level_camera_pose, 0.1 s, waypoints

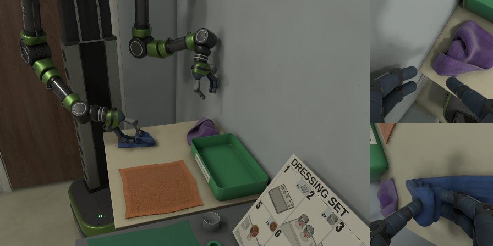R -193 707 1093, 72 69 -2, -69 72 2, 23, tips 0 -21 145, 12 19 146, -12 19 147. L 116 574 1253, 31 95 1, -71 23 -67, 40, tips 0 29 145, 12 -28 146, -12 -28 146. Base. Camera 1564, 1 50 86, 100 -2 0
R452677523572569498431572502023t500500500i500500500m500500500 L529643563531595501429523433040t500500500i500500500m500500500 B500500500

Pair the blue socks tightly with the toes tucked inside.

R448676523572570498430572502023 L529643563530595501429523433040i500501500m500499500
